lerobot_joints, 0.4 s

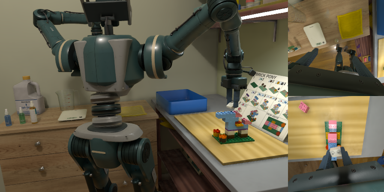R joints 37 135 -71 127 -72 53 43, 163 -515 185, -1 0 -100, -78 -63 1, 30. L joints -20 134 40 108 132 -88 41, 380 260 402, 0 0 -100, 0 -100 0, 110. Torso joints 447. Base. Camera -897 -471 465, 92 32 -23, 32 -95 -4
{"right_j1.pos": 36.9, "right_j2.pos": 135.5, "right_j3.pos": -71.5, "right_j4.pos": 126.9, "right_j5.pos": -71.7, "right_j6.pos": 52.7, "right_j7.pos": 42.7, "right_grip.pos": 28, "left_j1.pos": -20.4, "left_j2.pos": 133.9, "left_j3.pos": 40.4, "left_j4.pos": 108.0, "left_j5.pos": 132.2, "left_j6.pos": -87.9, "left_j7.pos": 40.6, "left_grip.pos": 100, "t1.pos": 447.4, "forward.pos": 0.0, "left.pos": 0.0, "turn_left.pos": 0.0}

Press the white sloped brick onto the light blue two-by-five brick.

{"right_j1.pos": 32.4, "right_j2.pos": 135.5, "right_j3.pos": -70.8, "right_j4.pos": 133.4, "right_j5.pos": -75.8, "right_j6.pos": 46.9, "right_j7.pos": 63.4, "right_grip.pos": 0, "left_j1.pos": -20.3, "left_j2.pos": 133.8, "left_j3.pos": 40.4, "left_j4.pos": 108.0, "left_j5.pos": 132.2, "left_j6.pos": -87.9, "left_j7.pos": 40.6, "left_grip.pos": 100, "t1.pos": 447.4, "forward.pos": -0.1, "left.pos": -0.1, "turn_left.pos": 0.0}
